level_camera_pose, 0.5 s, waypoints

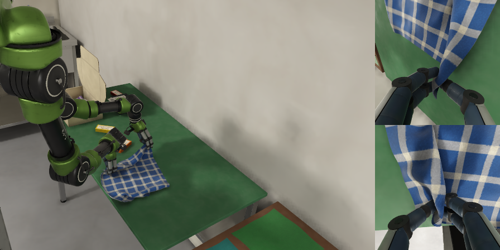R -278 1044 1252, 0 100 1, 59 1 -81, 0, tips 0 -5 145, 12 4 147, -12 4 146. L -111 999 1407, 51 79 -34, -48 59 65, 0, tips 0 2 145, 12 -5 147, -12 -2 147. Base. Camera 1071, 4 52 85, 100 -9 0
R431761563500600501559501419000t500500500i500500500m500500500 L472750602551579466452559565000t500500500i500500500m500500500 B500500500

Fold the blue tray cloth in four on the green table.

R431762563500600500559500419000t500528481i500476486m500478488 Lt500472481i500525487m500523486
